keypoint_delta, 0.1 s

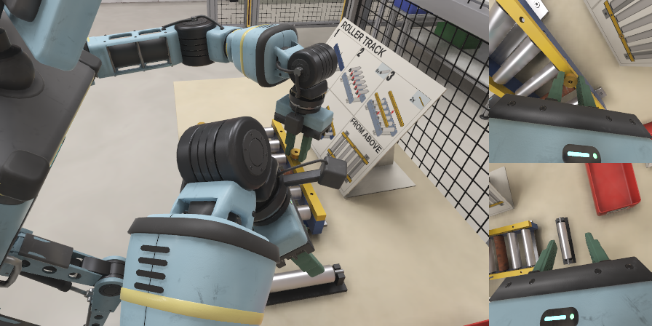R 97 387 281, 52 85 11, 20 0 -98, 55. L 133 478 603, -1 100 0, 78 1 -63, 24. Base. Camera 564, 2 65 76, 100 -4 0

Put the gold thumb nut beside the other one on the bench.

R500500500 L500500500492500506507500494 B500500500
